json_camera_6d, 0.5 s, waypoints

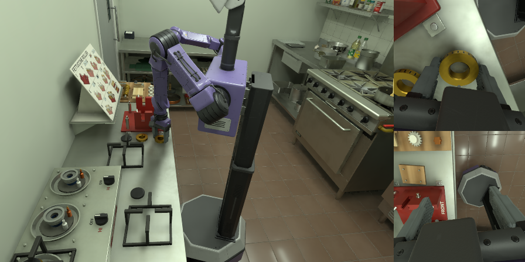R -146 -369 1489, -9 83 55, 94 -10 32, 94. L -191 36 1281, -8 83 55, 85 34 -40, 61. Base. Camera 771, 9 -83 -55
{"right": {"position": [-0.146, -0.369, 1.489], "rotation": [-0.320, -0.545, 0.775, 0.943, -0.103, 0.317], "gripper": 0.094}, "left": {"position": [-0.191, 0.036, 1.281], "rotation": [0.518, -0.433, 0.738, 0.851, 0.345, -0.396], "gripper": 0.061}, "base": [0.000, 0.000, 0.000]}

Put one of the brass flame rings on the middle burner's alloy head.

{"right": {"position": [-0.146, -0.369, 1.489], "rotation": [-0.320, -0.545, 0.775, 0.943, -0.103, 0.317], "gripper": 0.094}, "left": {"position": [-0.200, -0.015, 1.207], "rotation": [0.350, -0.490, 0.798, 0.933, 0.259, -0.250], "gripper": 0.051}, "base": [0.000, 0.000, 0.000]}
